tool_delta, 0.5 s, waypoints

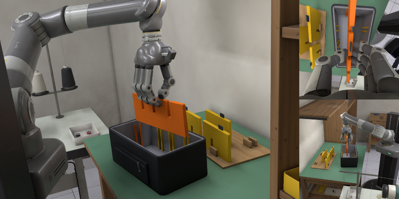R -8 322 1049, -1 100 -10, -84 -6 -54, 6, tips 0 -13 175, 30 15 178, 0 16 177, -30 16 178. Base. Camera 559, -3 30 95, 100 10 0

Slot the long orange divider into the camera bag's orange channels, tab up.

R492499523500497500494t500525487i500483493m500486494r500484493 B500500500
